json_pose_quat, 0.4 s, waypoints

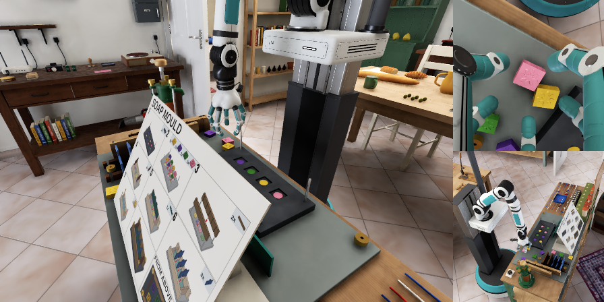R 392 10 76, -6 -1 -100, 45 89 -3, 72, tips 0 -44 147, 42 -14 146, 26 36 147, -26 36 147, -42 -13 147. Base. Camera 782 674 441, -43 -74 -52, -86 50 0
{"arm": {"position": [0.392, 0.010, 0.076], "rotation": [0.026, -0.229, -0.973, 0.011], "gripper": 0.072, "thumb": [0.000, -0.044, 0.147], "index": [0.042, -0.014, 0.146], "middle": [0.026, 0.036, 0.147], "ring": [-0.026, 0.036, 0.147], "little": [-0.042, -0.013, 0.147]}, "base": [0.000, 0.000, 0.000]}

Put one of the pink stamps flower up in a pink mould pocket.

{"arm": {"position": [0.392, 0.010, 0.070], "rotation": [0.025, -0.229, -0.973, 0.011], "index": [0.042, -0.014, 0.147], "ring": [-0.026, 0.035, 0.147], "little": [-0.042, -0.014, 0.147]}}
